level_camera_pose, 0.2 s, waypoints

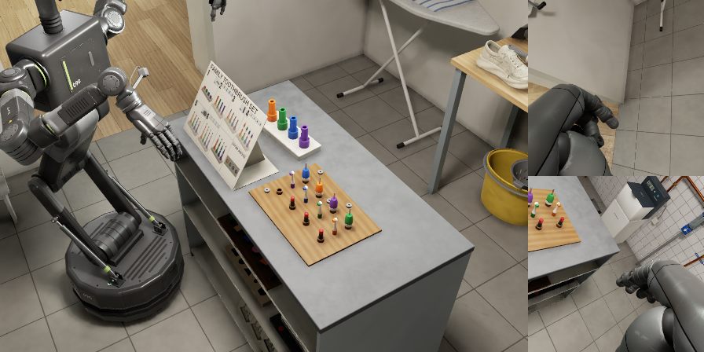R -317 1008 1217, 0 100 0, 89 0 -46, 96, tips 15 -12 123, 21 106 124, 4 106 125, -13 107 122, -28 104 102. L -225 1123 2219, -16 99 -3, -41 -9 -91, 41, tips 15 -6 124, 15 -81 126, 6 -44 74, -10 -40 66, -21 -39 59. Base. Camera 1398, -2 68 73, 100 3 0
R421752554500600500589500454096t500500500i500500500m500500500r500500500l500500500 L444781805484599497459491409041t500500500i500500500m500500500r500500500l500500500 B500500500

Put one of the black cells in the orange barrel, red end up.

L445783800487599497445491417026t500490500i500512500m500500501r500499499
